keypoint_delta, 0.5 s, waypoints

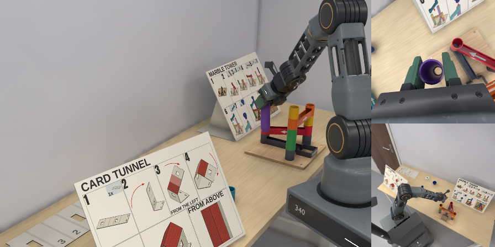R 281 558 1568, -36 74 57, 85 1 53, 33. Base. Camera 765, 0 38 93, 100 0 0

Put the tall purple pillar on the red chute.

R516502519502482519443481489
